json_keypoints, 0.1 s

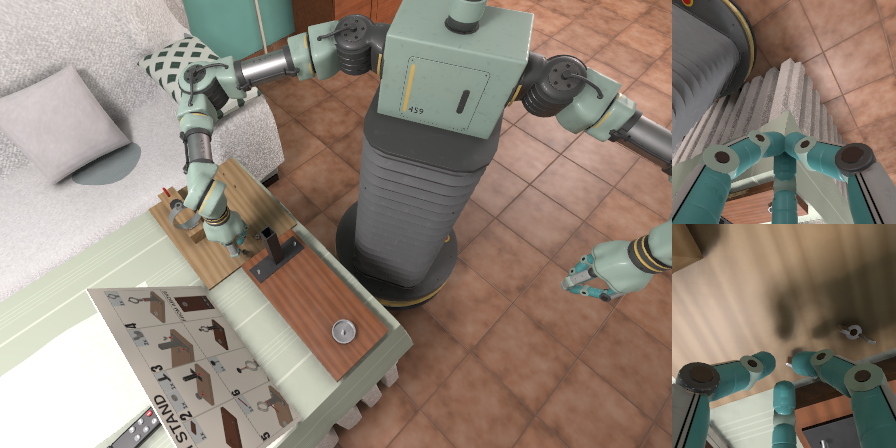R 467 -404 810, 0 0 -100, -17 99 0, 17, tips 0 -16 147, 14 8 147, -15 9 146. L 380 359 980, 2 -20 -98, 48 86 -17, 0, tips 0 8 146, 6 -3 147, -7 -3 147. Base. Camera 771 2 1656, -47 -18 -87, -34 94 -1
{"right": {"points": [467.1, -404.3, 929.6, 470.3, -422.1, 809.5, 464.2, -385.7, 809.6], "thumb": [0.0, -16.4, 146.5], "index": [13.9, 8.0, 146.6], "middle": [-14.5, 8.7, 146.5]}, "left": {"points": [378.1, 383.1, 1097.4, 385.3, 367.4, 978.2, 375.7, 350.2, 981.6], "thumb": [0.0, 8.4, 146.4], "index": [6.4, -2.8, 146.9], "middle": [-6.6, -2.8, 146.5]}, "base": [0.0, 0.0, 0.000]}

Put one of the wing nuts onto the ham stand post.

{"right": {"points": [467.3, -403.4, 924.3, 470.7, -421.2, 804.3, 464.6, -384.9, 804.4], "thumb": [0.0, -16.5, 147.0], "index": [13.8, 8.0, 146.6], "middle": [-14.4, 8.7, 146.5]}, "left": {"points": [378.3, 382.9, 1097.3, 385.5, 367.1, 978.2, 375.9, 349.9, 981.6], "thumb": [0.0, 4.7, 144.8], "index": [1.9, -0.3, 144.1], "middle": [-2.3, 0.9, 144.2]}, "base": [0.0, 0.1, 0.000]}
